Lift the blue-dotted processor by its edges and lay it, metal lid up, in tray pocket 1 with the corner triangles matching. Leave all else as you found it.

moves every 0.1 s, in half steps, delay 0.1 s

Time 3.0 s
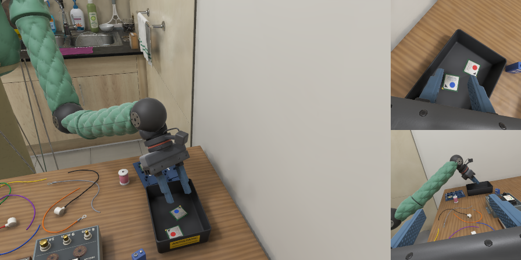C534 R365589354594507533534496406110e207629387 L499627365537581454421500438043e392631468

hold
L501494504
hold
hold
R500498502 L499498504
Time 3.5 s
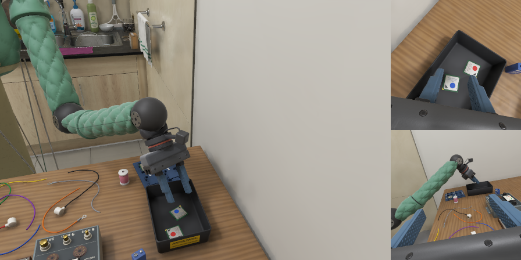C534 R365589354594507533534496406110e207629387 L500627365537581454421500438043e392630468

hold
L500498502
L500506502
L500516502
L499534504
L501546504
L501546502500498502500e500504506
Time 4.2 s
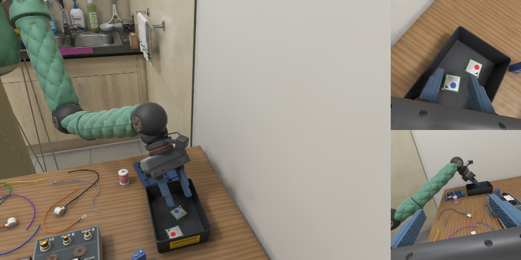C534 R365589354594507533534496406110e207629387 L500632365537581454421500438043e391631469

L500536502
L497522503500500500500
L497512503
L500504502
hold
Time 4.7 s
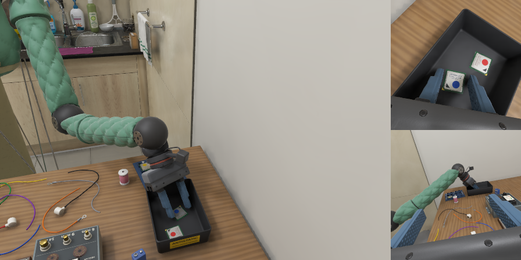C534 R365589354594507533534496406110e207629387 L500641365536581454422500438043e389633471

hold
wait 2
L499496504
L497496503
hold
hold
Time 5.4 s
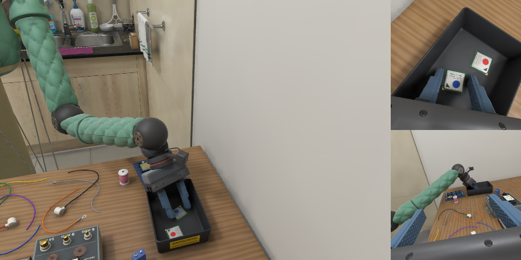C534 R365589354594507533534496406110e207629387 L500641366536581454422500438043e389633471

hold
L499496504500500500497
hold
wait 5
L500498502500500500497
hold
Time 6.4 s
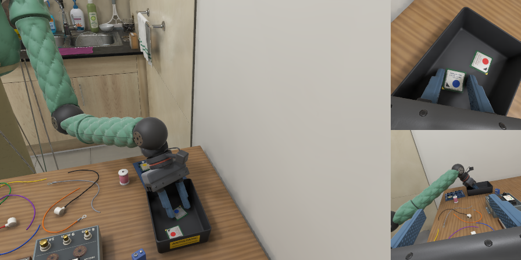C534 R365589354594507533534496406110e207629387 L500641366536581454422500438040e389633471

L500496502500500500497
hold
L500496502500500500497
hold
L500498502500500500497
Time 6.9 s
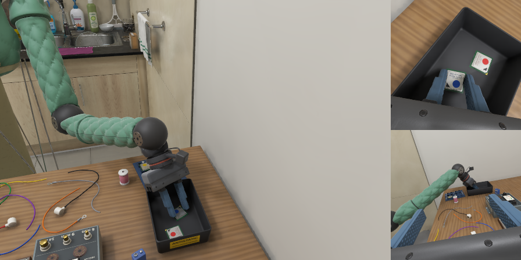C534 R365589354594507533534496406110e207629387 L500641366536581454422500438031e389633471

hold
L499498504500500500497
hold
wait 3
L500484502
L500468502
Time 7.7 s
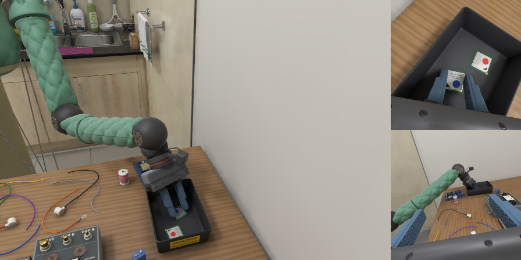C534 R365589354594507533534496406110e207629387 L499641366536581455422500438028e389633470

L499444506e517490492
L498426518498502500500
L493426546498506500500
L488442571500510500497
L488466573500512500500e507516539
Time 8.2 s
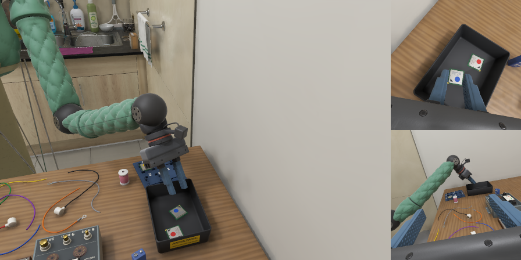C534 R365589354594507533534496406110e207630386 L498625372535581453420500440025e391633471

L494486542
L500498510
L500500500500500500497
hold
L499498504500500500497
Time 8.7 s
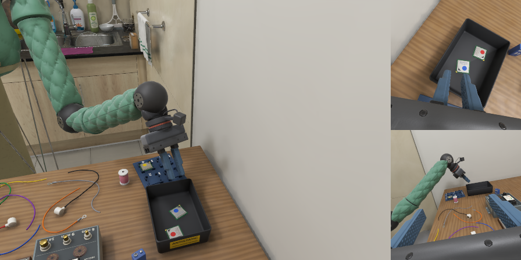C534 R365589354594507533534496406110e207630387 L497623379533581451417500444019e391635476

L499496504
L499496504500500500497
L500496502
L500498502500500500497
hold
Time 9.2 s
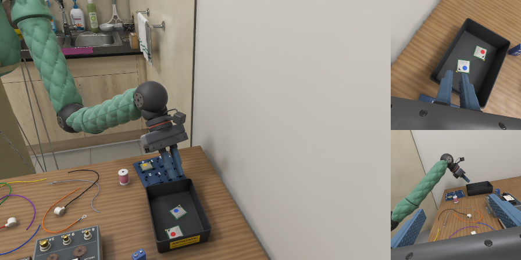C534 R365589354594507533534496406110e207629387 L497623380533581452417500444010e391635477

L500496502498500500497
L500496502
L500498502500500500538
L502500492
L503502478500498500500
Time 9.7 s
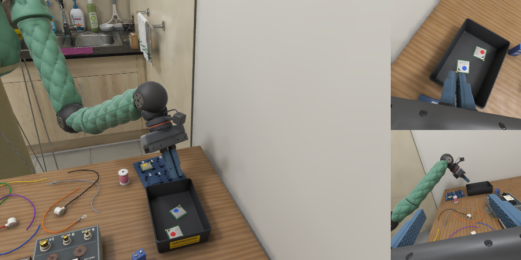C534 R365589354594507533534496406110e207629387 L497623379533581451417500444004e391635476

L506512458500494500500
L509522447500490500500
L508542452500490500500e501486473
L504558468500492500500e497496489
L501556486e492502498
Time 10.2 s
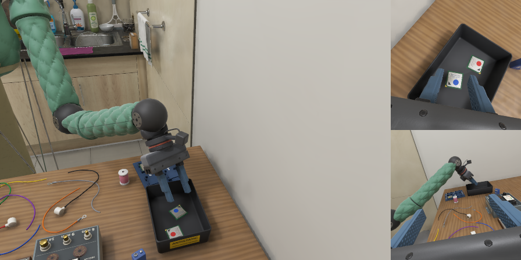C534 R365589354594507533534496406110e207630386 L499631367536581454421500438042e391632470

L500546498498498500500e493504502
L499530504
L499516504
L500506502
hold
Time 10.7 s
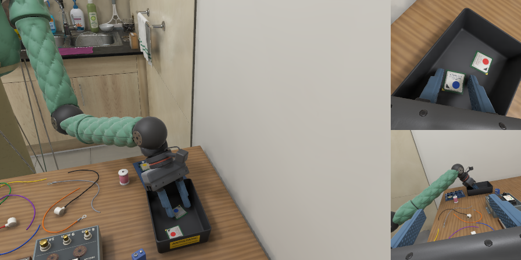C534 R365589354594507533534496406110e207630387 L500641366537581454422500437042e389634471

hold
hold
L500496502500500500497
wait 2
L499496504500500500497
hold
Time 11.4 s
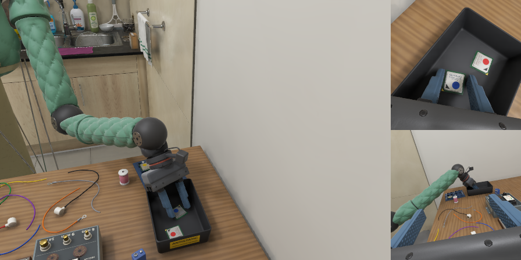C534 R365589354594507533534496406110e207630386 L500641366537581454422500437039e389634471

L500498502500500500497
hold
L500496502500500500497
hold
L500498502500500500497
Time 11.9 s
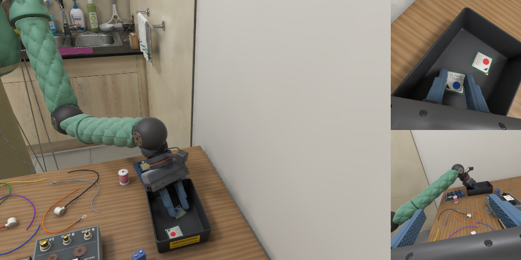C534 R365589354594507533534496406110e207630386 L500641366537581454422500437030e389634471

hold
L500498502500500500497
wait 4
L499494504
L500490502
L500482502
L500478502
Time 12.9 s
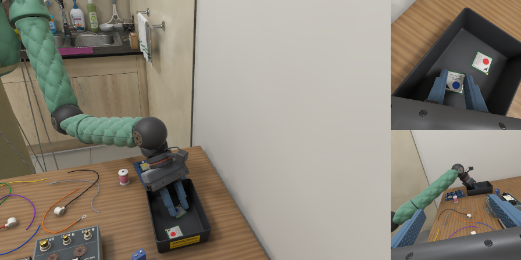C534 R365589354594507533534496406110e207630386 L500641366537581455422500437028e389633470

L499476504
L500476502
L500484502
hold
hold
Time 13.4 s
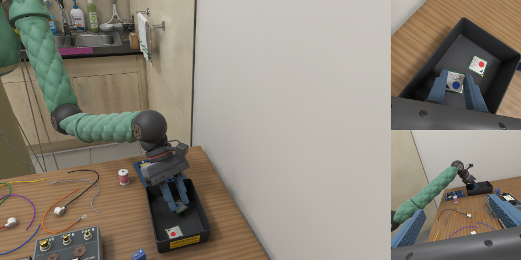C534 R365589354594507533534496406110e207630386 L500636366537581455422500437028e389632469

L500486502
L499472504e513492497
L497450512498502500500e517492498
L496438524498506500500e516494500
L491448551500508500500e510504517
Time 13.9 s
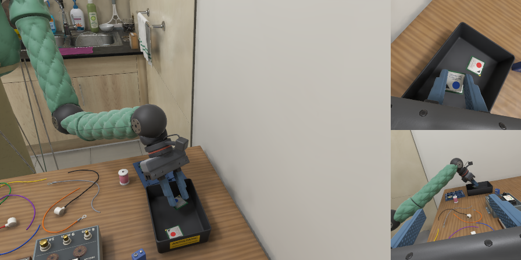C534 R365589354594507533534496406110e207630387 L499630367537581454422500437028e391632469

L486466579500510500500e504518540
L485482593500514500500
L484496597500516500500e480528538
L485510593500514500500e463526524
L484524587500514502500e469526533
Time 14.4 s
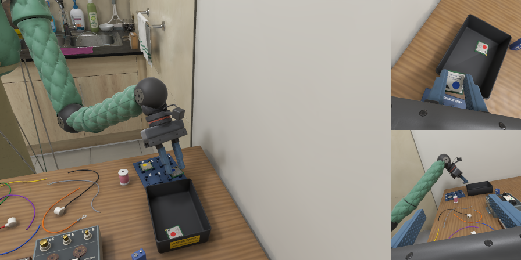C534 R365589354594507533534496406110e207629387 L496622387532581450415500447028e389638480

L489542569500512502500e481524545
L493552546500508500500e486520540
L496546526
L500528508500502500500
L500514502
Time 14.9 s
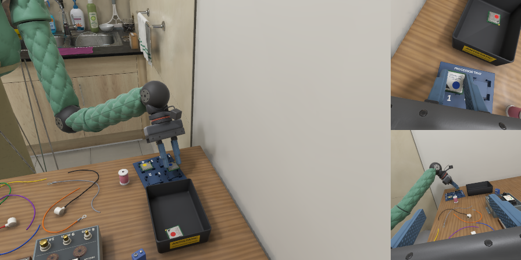C534 R365589354594507533534496406110e207630386 L493633402527581447411500454028e381644489

hold
L499498504
hold
hold
L500502502
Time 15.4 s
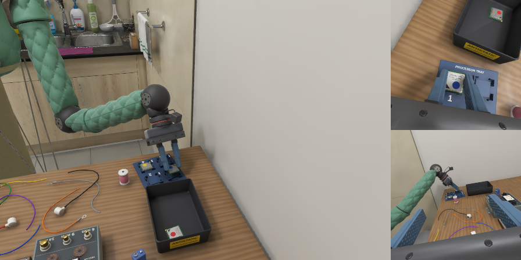C534 R365589354594507533534496406110e207630386 L493635402526581447411500455028e381645490

L500510502
L499516504500498500500
L499518504
L500514502
L500508502
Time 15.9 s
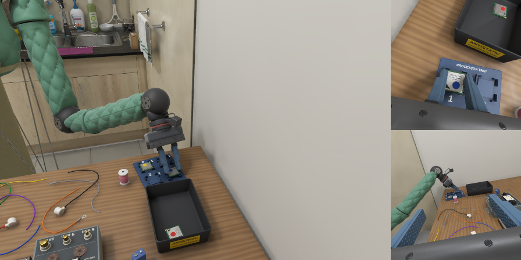C534 R365589354594507533534496406110e207630386 L493639403527581448411500454028e379645490

hold
hold
L500498502500500500515
hold
hold
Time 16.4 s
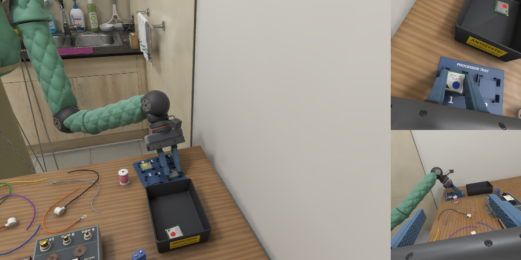C534 R365589354594507533534496406110e207630386 L493640402527581448411500454029e379645491

hold
hold
L500484502
L499468504e517492496
L499446506
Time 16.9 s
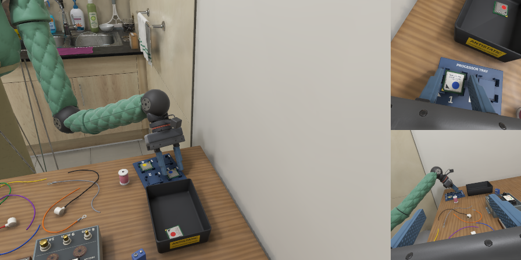C534 R365589354594507533534496406110e207629386 L493637402527581448411500454043e380645491

L496426507500500500540
L487412511500500500540
L479410517500500500540e522488485
L473418526500500500540e518492494
L467432533500502500526e507496496
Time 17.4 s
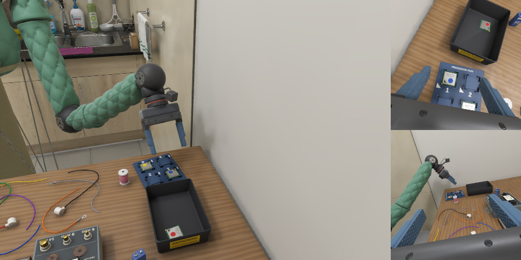C534 R365589354594507533534496406110e207629387 L490618405527581448411500454095e384643487

L470456528e500500498
L479474519500500502500
L489490512
hold
hold
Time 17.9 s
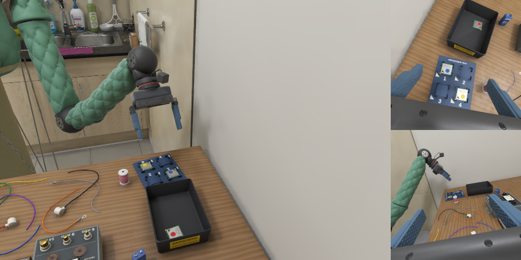C534 R365589354594507533534496406110e207630386 L484609410527581448411500454110e383643487

hold
hold
L500496502
hold
hold
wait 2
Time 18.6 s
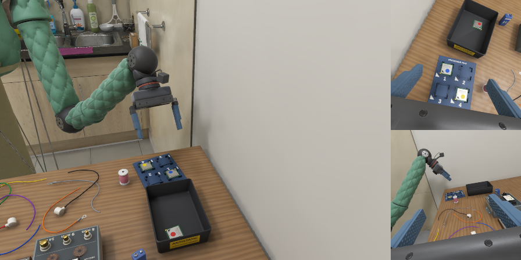C534 R365589354594507533534496406110e207630386 L484609410527581448411500454110e384643487

hold
hold
hold
hold
hold
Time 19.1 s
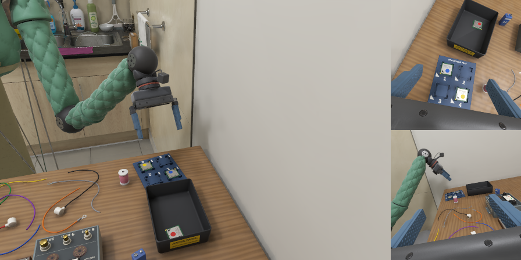C534 R365589354594507533534496406110e207630386 L484609410527581448411500454110e384643487

done
